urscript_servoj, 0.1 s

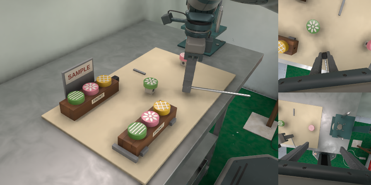R joints 113 7 -79 104 -65 97 -80, 436 72 244, 0 0 -100, 0 -100 0, 128. L joints -41 120 33 138 97 -66 89, 407 338 40, 0 1 -100, 42 -91 -1, 19. Torso joints 617. Base. Camera 158 953 464, 46 -67 -58, -81 -59 4
servoj([1.9687, 0.1262, -1.3761, 1.8085, -1.1268, 1.7012, -1.3907]) # right
rq_move(0) # right
servoj([-0.7115, 2.1001, 0.5839, 2.4009, 1.6995, -1.1582, 1.5608]) # left
rq_move(217) # left
set_torso([0.617])
set_base([0.000, 0.000, 0.0000])

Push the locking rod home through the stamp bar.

servoj([-0.7272, 2.1135, 0.6024, 2.4035, 1.7077, -1.1479, 1.3714]) # left
rq_move(236) # left
set_base([0.000, 0.000, -0.0003])
